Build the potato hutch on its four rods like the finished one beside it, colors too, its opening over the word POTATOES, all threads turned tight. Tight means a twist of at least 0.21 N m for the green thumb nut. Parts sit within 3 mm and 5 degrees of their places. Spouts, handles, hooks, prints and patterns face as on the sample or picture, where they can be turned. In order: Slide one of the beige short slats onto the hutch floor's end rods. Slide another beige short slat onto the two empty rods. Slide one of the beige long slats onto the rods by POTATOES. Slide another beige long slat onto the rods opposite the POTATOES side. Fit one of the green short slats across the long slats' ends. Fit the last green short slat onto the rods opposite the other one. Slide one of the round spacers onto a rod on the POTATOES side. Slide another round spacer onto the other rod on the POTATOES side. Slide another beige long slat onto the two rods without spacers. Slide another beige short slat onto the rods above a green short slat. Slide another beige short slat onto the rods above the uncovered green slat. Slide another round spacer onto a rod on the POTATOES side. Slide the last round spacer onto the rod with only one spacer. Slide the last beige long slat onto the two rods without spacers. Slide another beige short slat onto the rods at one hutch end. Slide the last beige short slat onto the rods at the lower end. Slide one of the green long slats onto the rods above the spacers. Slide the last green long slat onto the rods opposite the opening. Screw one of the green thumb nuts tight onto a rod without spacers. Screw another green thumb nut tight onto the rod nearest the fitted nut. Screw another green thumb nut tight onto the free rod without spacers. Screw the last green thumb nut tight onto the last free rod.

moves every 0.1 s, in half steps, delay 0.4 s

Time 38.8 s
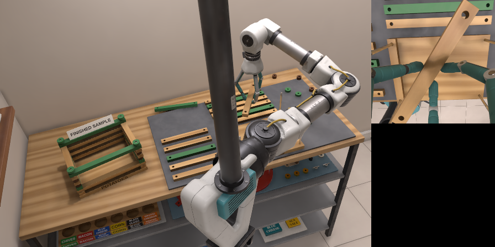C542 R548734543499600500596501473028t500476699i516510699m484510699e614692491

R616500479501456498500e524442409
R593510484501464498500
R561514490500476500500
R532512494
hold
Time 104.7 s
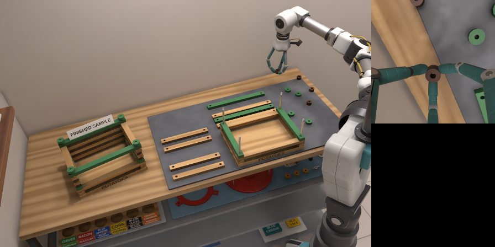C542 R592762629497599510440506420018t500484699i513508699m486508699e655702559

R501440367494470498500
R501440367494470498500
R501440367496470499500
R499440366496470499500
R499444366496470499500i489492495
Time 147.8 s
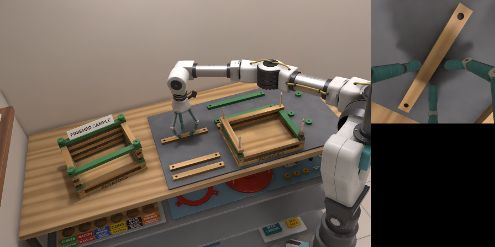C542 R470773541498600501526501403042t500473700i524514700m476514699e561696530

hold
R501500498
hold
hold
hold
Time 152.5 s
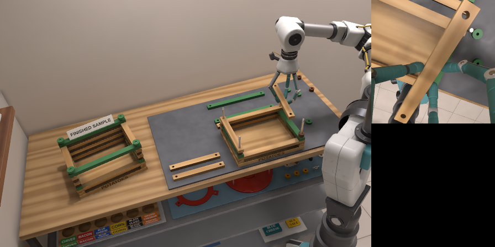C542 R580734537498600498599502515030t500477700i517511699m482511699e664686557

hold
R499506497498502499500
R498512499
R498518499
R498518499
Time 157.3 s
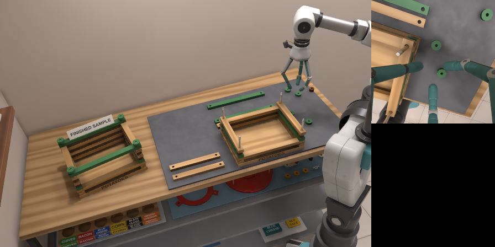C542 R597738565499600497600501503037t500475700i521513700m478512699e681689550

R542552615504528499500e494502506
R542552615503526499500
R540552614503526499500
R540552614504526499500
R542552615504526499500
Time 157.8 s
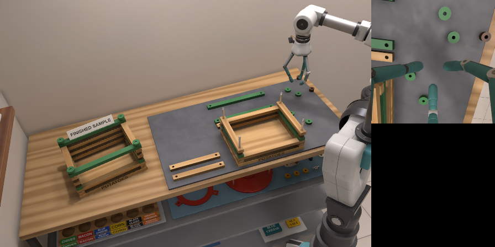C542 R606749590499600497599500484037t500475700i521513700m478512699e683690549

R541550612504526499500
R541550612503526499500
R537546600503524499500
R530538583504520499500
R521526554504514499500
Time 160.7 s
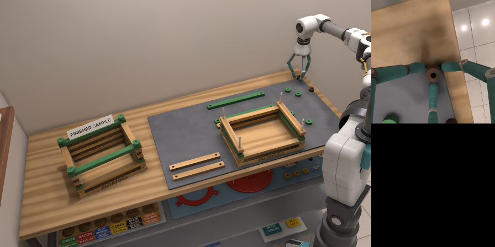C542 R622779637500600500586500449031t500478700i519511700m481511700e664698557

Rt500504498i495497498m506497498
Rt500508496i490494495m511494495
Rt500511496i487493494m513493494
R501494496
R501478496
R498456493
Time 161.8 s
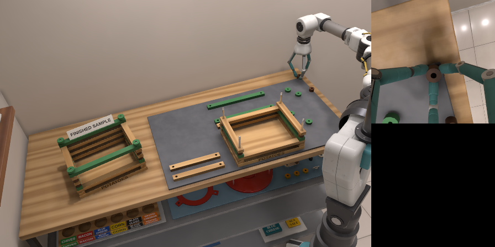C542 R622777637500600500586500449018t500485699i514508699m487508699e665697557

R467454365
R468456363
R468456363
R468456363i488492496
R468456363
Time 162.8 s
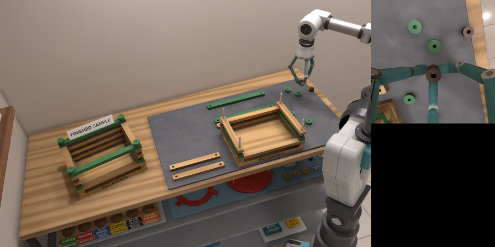C542 R611755591500600501586501449018t500485699i514508699m487508699e688690546

R467456365
R467456365
R469458366e474492520
R468456363
R468458363
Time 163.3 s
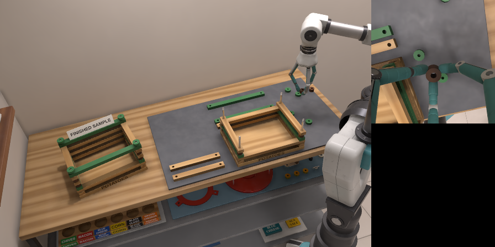C542 R604746563500600501586501449018t500485699i514508699m487508699e690689544

R468464363e438486537
R470472368
R476490389
R481506417
R490512450
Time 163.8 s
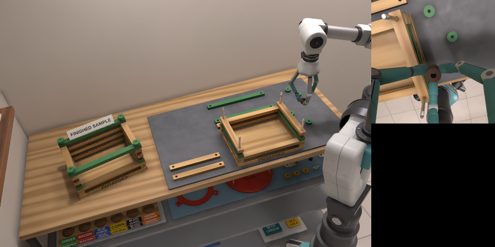C542 R597737535500600501586501449018t500485699i514508699m487508699e681688550

R496508475
hold
hold
hold
hold
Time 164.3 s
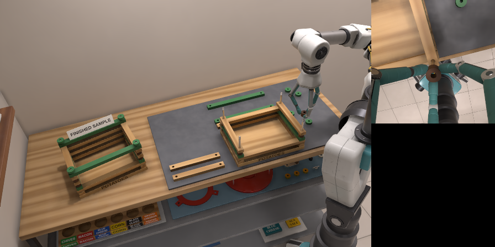C542 R592736515500600501586501449018t500485699i514508699m487508699e666685557

hold
hold
R499500497
hold
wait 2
R499504496501500498500
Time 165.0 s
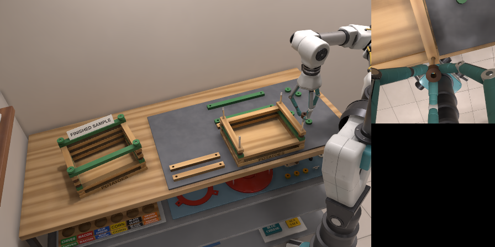C542 R592736514500600500586500449018t500485699i514508699m487508699e666686557

R498512495501500496500t500508498i487492495m511492496
R498516495
R497516497
R499524497
R501536496
R501556496
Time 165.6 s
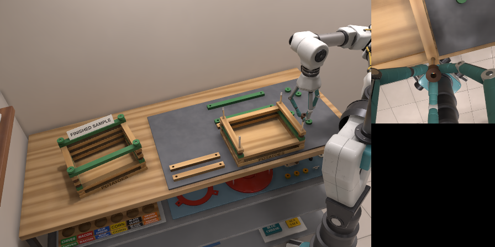C542 R592738514501600500586499449018t500485699i514508699m487508699e665686557

R499566496
R499564496
R499550497
R499528497i489492495
R499512497
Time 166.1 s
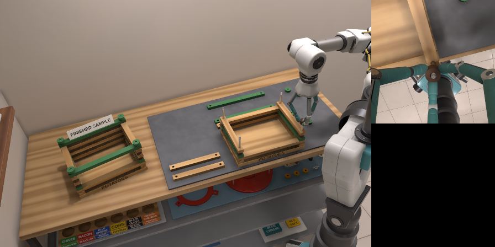C542 R592746514502600500586499449018t500485699i513508699m486507699e666688557

hold
hold
hold
Rt500505499i494496498m506496498
Rt500499500i500500501m500500501
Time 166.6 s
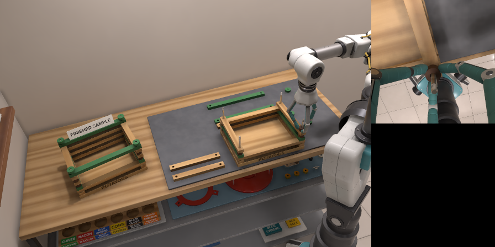C542 R592754514502600500586499449018t500485699i514508699m486507699e667692556

Ri501500500m499500500
Rt500498500i501501500m499501500
Rt500498500i502501499m498501499
Rt500497500m498501500
Rt500497500i503501500m497502500
Rt500497500i502501500m497502500
hold
Ri501501500
R499486496
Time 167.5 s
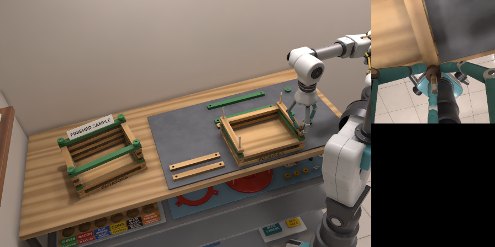C542 R592754514501600500586499449025t500481700i516509699m484509699e667692556

R499466496
R500438500
R502408505500502500500e508470496
R512402526500504500500e530468487
R526420558500508500500e563478472
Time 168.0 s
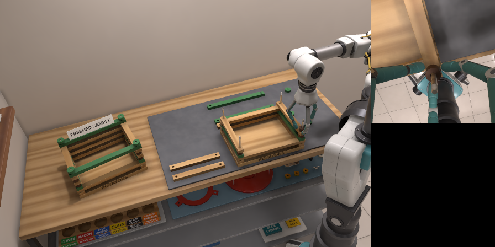C542 R592754514501600500586499449031t500478700i519510699m481511699e667692556

R540456591500512500500e595494455
R548492610500514500500
R551518618500514500500
R550536617502514501500
R550544615502514501500
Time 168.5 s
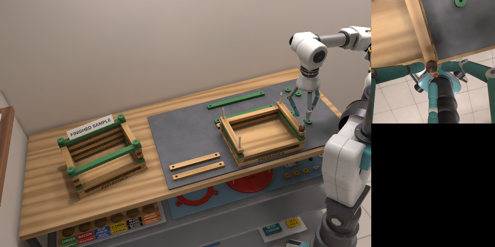C542 R594738518501600500585499448031t500478700i519511699m481511699e670686555

R548548615502514501500
R548550615502514501500
R548550615503514499500
R550550615503514499500
R548548615502514501500
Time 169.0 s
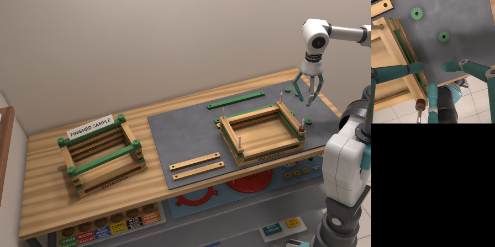C542 R604741542501600499579499439031t500478700i519511699m481511699e689688545

R548548615504514501500
R549550613504514501500
R549550613502514501500
R548548615502514501500
R548548615502514501500
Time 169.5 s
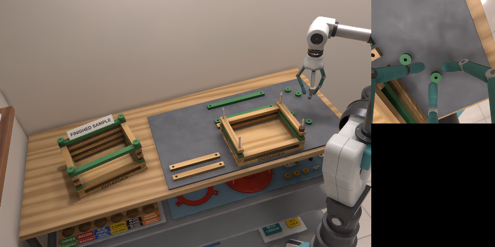C542 R614752567501600499573499432031t500478700i519511699m481511699e697688539

R547548612503514499500
R543544600503512499500
R534534582502510501500
R525522556
R513510530504504501500
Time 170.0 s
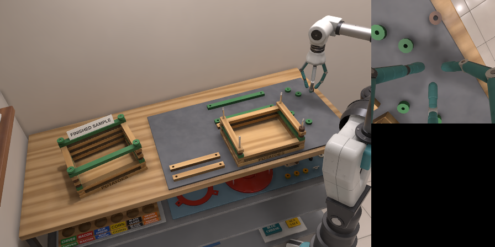C542 R624763592500600499566499424031t500478700i519511699m481511699e696689539

hold
hold
R501496496
hold
hold
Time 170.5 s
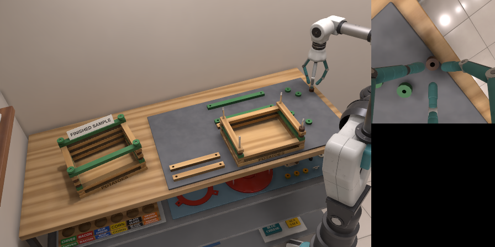C542 R631771608499600499560500420031t500478700i519511699m481511699e692691543

hold
R499510497
R499522497
R499532497
R499532497
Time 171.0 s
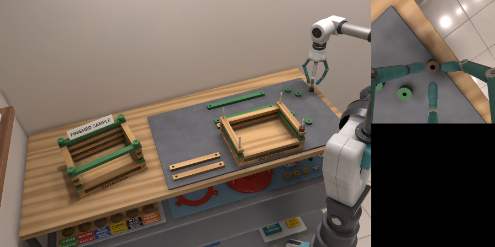C542 R631771609499600500560501420031t500478700i519511699m481511699e692691543

R501528496
R501524496
R501516496
hold
R499500497
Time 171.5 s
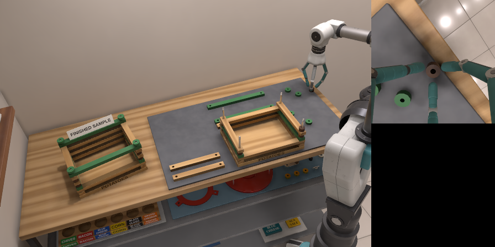C542 R631776609499600500560500420031t500478700i519511699m481511699e691691543

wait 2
Rt500505500i496498500m504498500
hold
Rt500505500m504498500
Rt500505500i497498500m504498500
Rt500505500i496498500m504498500
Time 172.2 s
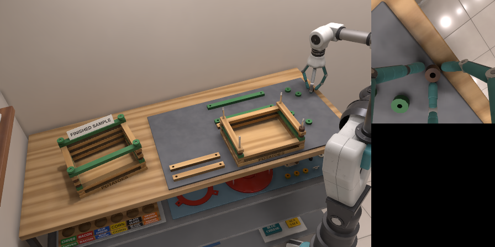C542 R631779609499600500560501420031t500478700i519511699m481511699e691692543

Rt500501500i501500500m501500500
Rt500504498i495497498m505497498
Rt500508497i490494496m511494496
Rt500508497i489494496
hold
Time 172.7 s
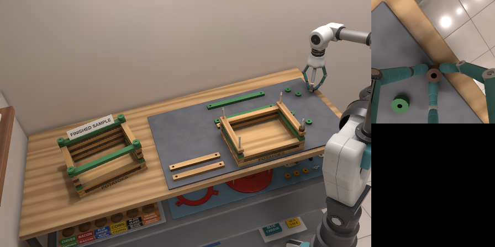C542 R631779609499600500560501420020t500485700i515509700m485509700e691692543

R499486497i489494496
R499470497
R491446488
R478424473
R460414452
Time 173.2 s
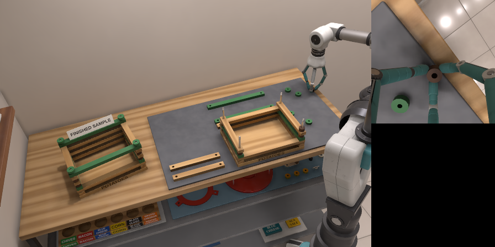C542 R631779609499600500560501420018t500486699i515509699m487508699e691692543

R439414432
R427420419
R421426412
R420426410498500499500
R420428408
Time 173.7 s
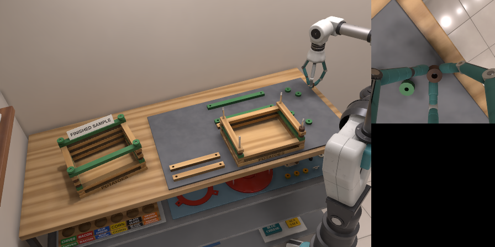C542 R628769606499600501560501420018t500486699i515509699m487508699e692690543

R418426407
R418428409
R418428409
R420428410e448482533
R418434407e439476534
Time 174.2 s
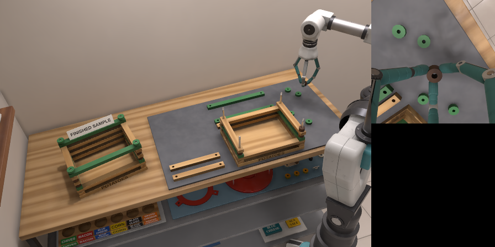C542 R612753589500600501560501420018t500486699i515509699m487508699e689690545

R415444404
R412464401
R408480400
R409490398
R408496395
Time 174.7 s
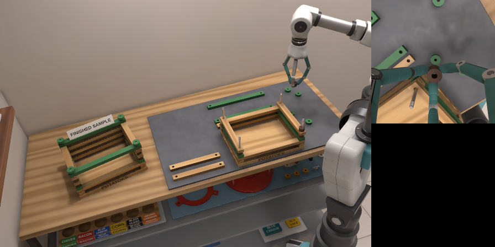C542 R594739570500600500560501420018t500486699i515509699m487508699e679688551

R408498395e400492526
R406498394e395488522
R406498394
R406496394
R406498394
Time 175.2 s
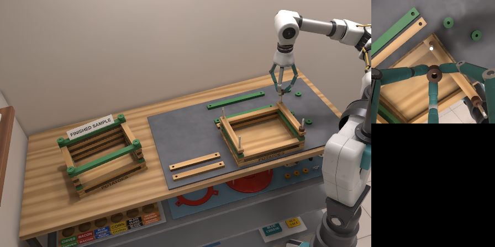C542 R576734549500600500560500420018t500486699i515509699m487508699e660686559

R406498394t500506498m510495496
R406498394e375474487
R408498395e381464481
R408498395e382462473
R410500396
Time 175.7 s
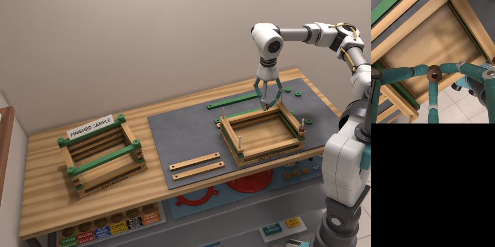C542 R556734528500600500560500420018t500486699i515509699m487508699e634684562

R418504407
R437512427
R458514451
R480512474
hold
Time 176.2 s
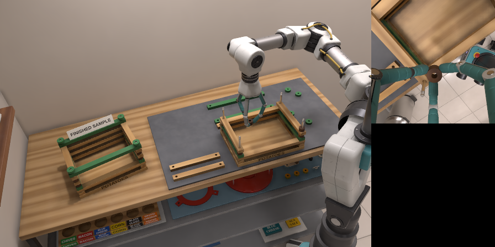C542 R536734506500600500560500420018t500486699i515508699m487508699e606678558

R499500496
hold
hold
R499506497501500498500
R496512499i488494496m510496497
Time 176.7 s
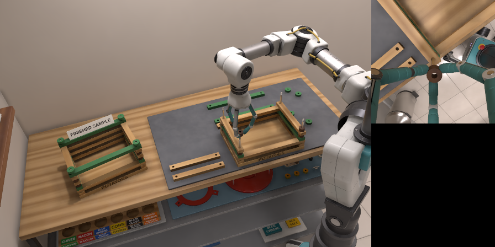C542 R527737496500600500560500420018t500486699i515508699m487508699e594678553

R496516499
R496516499501500498500
R499524497
R499536497
R499556496
R501568496
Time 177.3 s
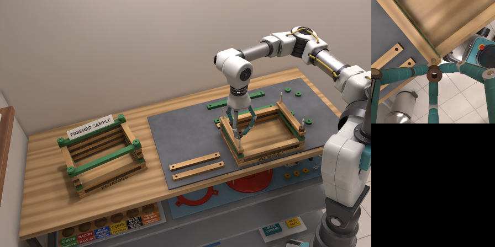C542 R527738497501600500560500420018t500486699i515508699m487508699e593679553

R501566496
R501550496
R501528498
hold
hold
